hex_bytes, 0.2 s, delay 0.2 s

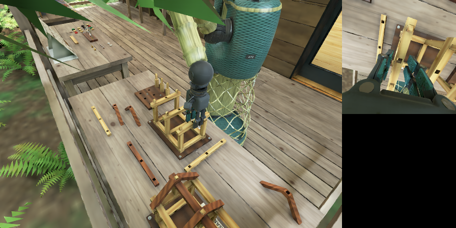R 102 565 555, -1 100 -2, -58 0 81, 38. Base. Camera 743, 0 69 72, 100 0 0

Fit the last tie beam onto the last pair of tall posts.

77C7FF7E78017F5800FFF800800800
